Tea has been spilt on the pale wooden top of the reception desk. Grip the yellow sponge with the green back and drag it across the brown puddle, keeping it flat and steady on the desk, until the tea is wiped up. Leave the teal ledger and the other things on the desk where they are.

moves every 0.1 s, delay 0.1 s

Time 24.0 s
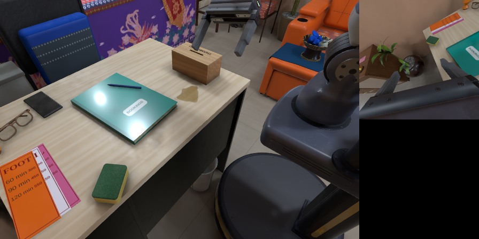C545 R524560367458563435429522567110e611479372

hold
R495503497501499500500
R486509493503497500500
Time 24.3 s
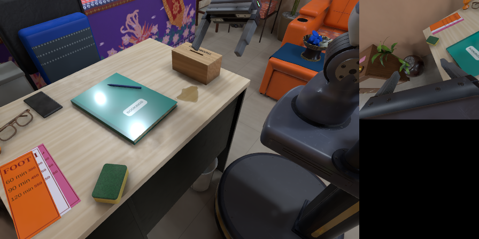C545 R524561367458563435429522567110e611479372

R475515487505494501500
R466521483507492501500
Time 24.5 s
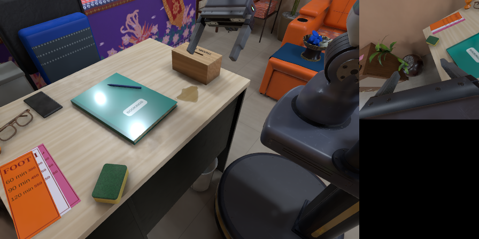C545 R520563365460565435427520565110e608479373

R462523481508491501500
R460524479508490501494
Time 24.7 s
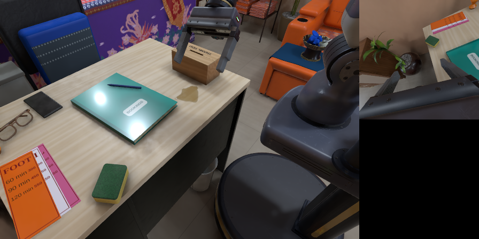C545 R510569360465569437421514560110e595480376

R460524479508491501500
R459525479509491502494
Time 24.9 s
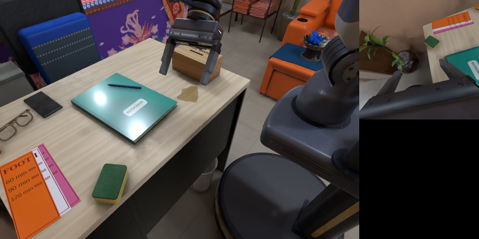C545 R503573356468572438418512556104e590481377

R460526479509491502500
R461526479508491502494
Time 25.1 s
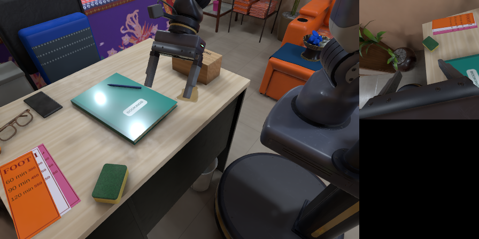C545 R492580350473577442413506549098e575486376

R462526479508490502500
R462528478509490501496
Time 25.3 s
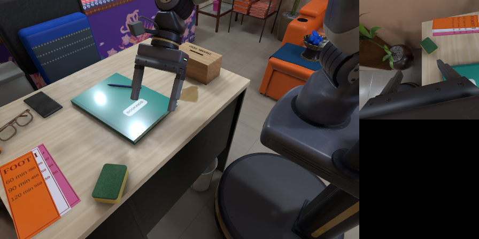C545 R485585346475579444410503544092e570489375

R464529478509491501500
R466531478508491502500
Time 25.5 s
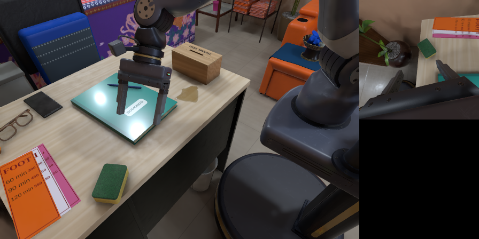C545 R477591341479583448407500537088e560494372

R468532478508491502500
R471533477508491502500
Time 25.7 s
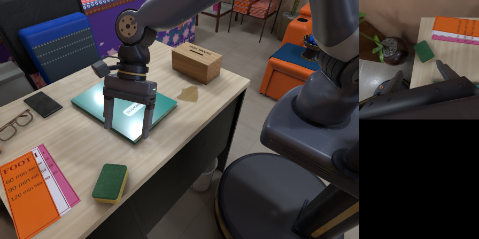C545 R467600335483586453404496529088e548504367

R478528480507493501500
R487520487505495501500
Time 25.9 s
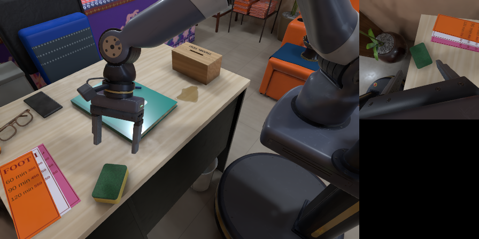C545 R462607330485589457403495523088e542511364

R493512493503497501500
R497506497
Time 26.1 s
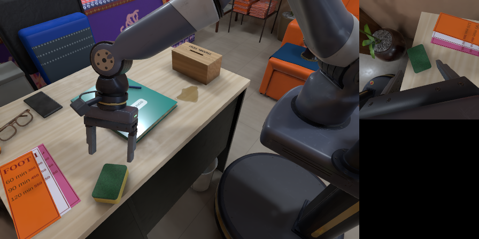C545 R460610329486590458402494520088e540514362

hold
R501500500
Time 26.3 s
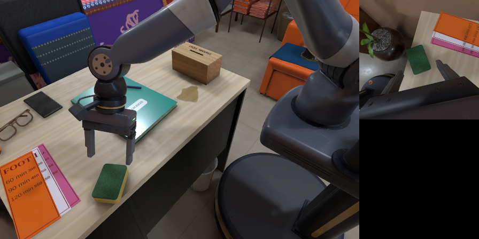C545 R460610328486590459402493520088e540514362

hold
R501499500
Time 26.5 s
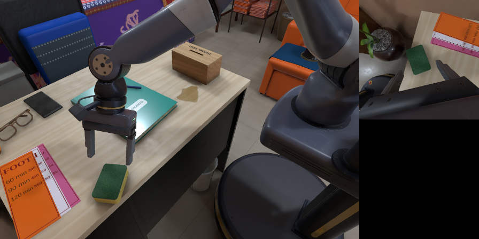C545 R460610328485590459402493520088e540514362

hold
hold
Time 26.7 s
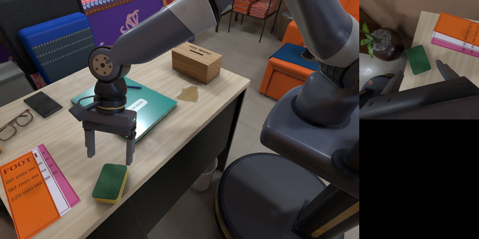C545 R460610328485590459402493520088e540514362

hold
hold
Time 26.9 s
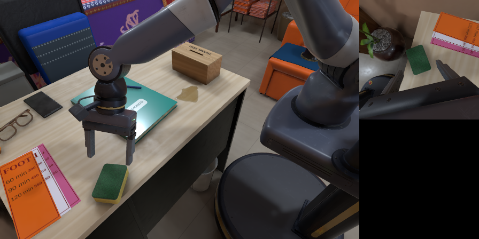C545 R460610328485590459402493520088e540514362

R502498501
hold
